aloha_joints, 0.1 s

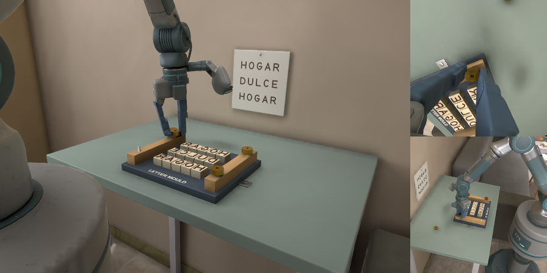R joints 38 34 111 -5 32 141, 434 -331 57, 1 -7 -100, 9 -99 7, 26. Torso joints 151. Base. Camera -348 -220 311, 92 -22 -32, -22 -97 2
[0.666, 0.592, 1.941, -0.085, 0.554, 2.457, 0.28, 0.151, 0.000, 0.000, 0.000]

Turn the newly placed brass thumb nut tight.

[0.664, 0.594, 1.935, -0.111, 0.581, 2.863, 0.16, 0.151, 0.000, 0.000, 0.000]
